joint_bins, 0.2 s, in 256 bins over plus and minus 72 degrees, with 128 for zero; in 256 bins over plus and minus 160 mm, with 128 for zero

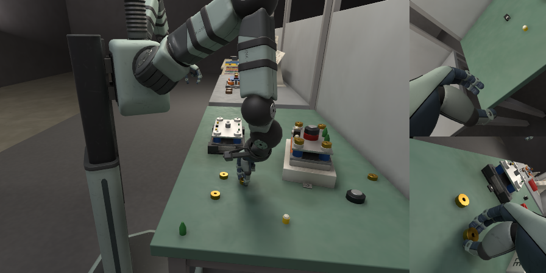R joints 139 36 -53 123 -46 -30 -123, 262 -368 870, 0 1 -100, 26 97 1, 19, tips 12 24 104, 20 55 105, 5 56 105, -8 34 53. L joints 163 16 -54 127 -43 -14 -58, 374 387 1016, 0 0 -100, -94 34 0, 37, tips 12 -15 105, 20 -64 105, 5 -64 105, -8 -34 55. Torso joints 723. Base. Camera -75 -910 1248, 35 86 -37, 93 -37 1

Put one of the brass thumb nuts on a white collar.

135 118 129 135 128 127 135 14 128 129 128 128 127 128 128 127 128 128 128 127 128 128 128 128 128 128 128 118 128 128 128 128 128 128 128 128 128 128 128 128 128 128 128 128
